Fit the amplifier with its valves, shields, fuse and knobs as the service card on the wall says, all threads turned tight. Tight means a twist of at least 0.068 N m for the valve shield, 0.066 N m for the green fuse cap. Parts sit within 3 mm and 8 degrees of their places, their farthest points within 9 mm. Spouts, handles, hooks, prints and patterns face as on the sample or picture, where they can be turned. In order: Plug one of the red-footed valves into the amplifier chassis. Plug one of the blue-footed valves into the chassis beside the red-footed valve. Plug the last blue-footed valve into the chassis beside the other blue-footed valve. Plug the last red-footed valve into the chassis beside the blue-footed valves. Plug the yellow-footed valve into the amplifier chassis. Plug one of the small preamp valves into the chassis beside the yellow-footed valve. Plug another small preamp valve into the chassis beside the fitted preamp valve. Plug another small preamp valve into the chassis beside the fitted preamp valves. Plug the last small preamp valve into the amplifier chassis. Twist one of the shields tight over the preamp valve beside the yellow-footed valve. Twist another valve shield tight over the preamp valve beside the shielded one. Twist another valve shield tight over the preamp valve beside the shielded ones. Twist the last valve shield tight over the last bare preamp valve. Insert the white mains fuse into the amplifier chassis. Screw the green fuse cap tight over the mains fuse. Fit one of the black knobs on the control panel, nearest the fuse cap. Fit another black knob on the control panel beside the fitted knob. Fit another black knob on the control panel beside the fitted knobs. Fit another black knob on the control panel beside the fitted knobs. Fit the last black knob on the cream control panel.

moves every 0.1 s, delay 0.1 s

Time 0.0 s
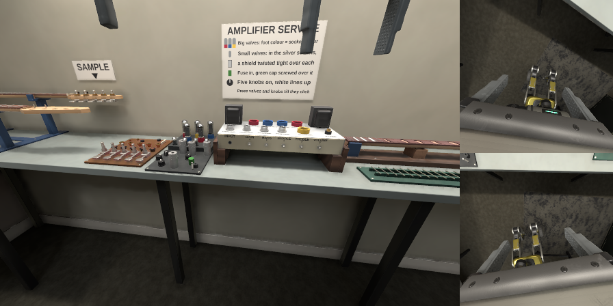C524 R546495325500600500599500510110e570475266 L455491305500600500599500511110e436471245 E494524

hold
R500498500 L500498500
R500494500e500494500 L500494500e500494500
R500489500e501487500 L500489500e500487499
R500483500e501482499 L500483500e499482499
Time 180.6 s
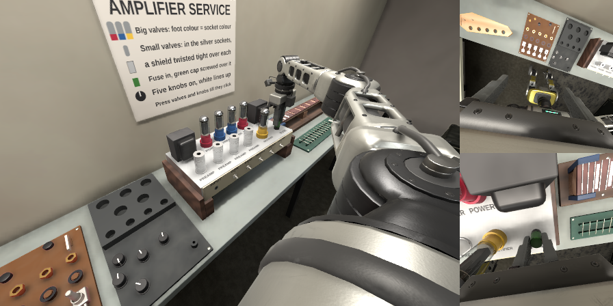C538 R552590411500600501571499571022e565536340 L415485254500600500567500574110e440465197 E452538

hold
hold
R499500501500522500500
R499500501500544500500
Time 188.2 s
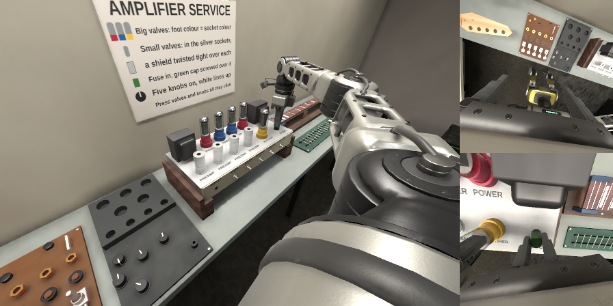C538 R552591411500600500563500577023e565537340 L415485254500600500567500574110e440465196 E452538

R499500501500540500500
R500500500500530500500
R501500499500517500500
R500500499500507500504
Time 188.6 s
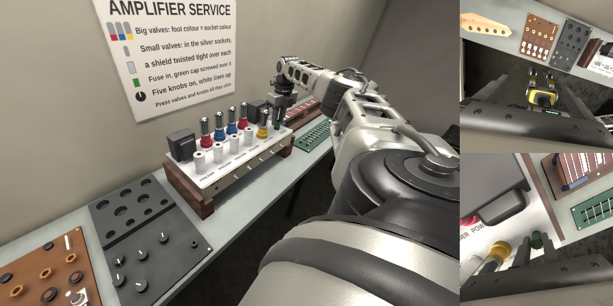C538 R552591411500600501590500544023e564537340 L415486254500600500567500574110e440465196 E452538

hold
hold
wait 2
R500500499500515500500
R500500499500528500500
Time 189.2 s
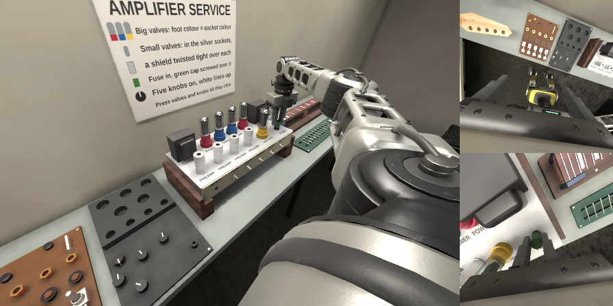C538 R552591411500600501594500535023e565537339 L415486254500600500567500574110e440465196 E452538

R500500499499521500500
R500500499499509500500
R500500500500503500500
hold
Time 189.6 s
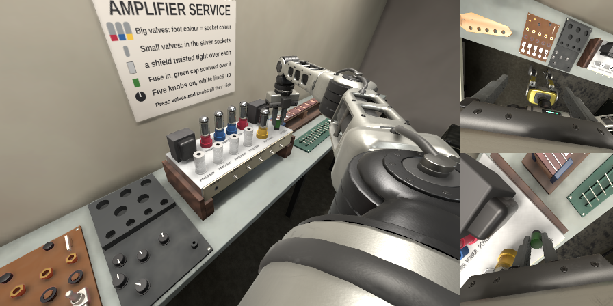C538 R552591411500600500598500518022e564537340 L415486254500600500567500574110e440465196 E452538

R500500500500501500510
R500500500500501500509
hold
R500500500
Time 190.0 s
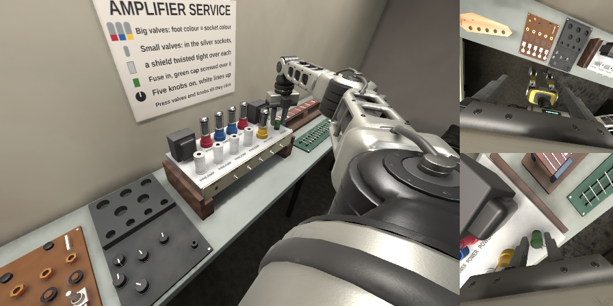C538 R552591411500600500599500517031e564537340 L415486254500600500567500574110e440465196 E452538

hold
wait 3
R500492500
R500483499
R500477497500497500500
